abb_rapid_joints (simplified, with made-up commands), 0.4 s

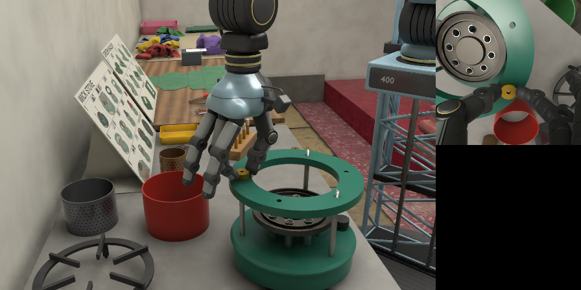R joints 9 38 5 95 -3 47 8, 773 -65 203, 2 1 -100, 98 -19 2, 20, tips 0 -22 175, 30 95 176, 0 21 178, -30 95 176. Torso joints 507. Base. Camera 1301 381 540, -66 -64 -39, -68 73 -3
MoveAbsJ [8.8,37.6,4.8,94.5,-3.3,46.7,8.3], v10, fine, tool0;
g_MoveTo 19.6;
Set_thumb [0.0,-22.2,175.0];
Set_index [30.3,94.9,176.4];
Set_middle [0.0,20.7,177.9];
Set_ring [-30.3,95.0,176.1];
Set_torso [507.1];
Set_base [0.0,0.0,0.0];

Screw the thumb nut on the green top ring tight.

MoveAbsJ [0.5,37.6,-6.6,94.5,5.4,47.0,45.2], v150, fine, tool0;
g_MoveTo 4.6;
Set_thumb [0.0,-13.1,171.9];
Set_index [30.3,94.5,176.6];
Set_middle [0.0,3.9,171.2];
Set_ring [-30.3,94.8,176.2];
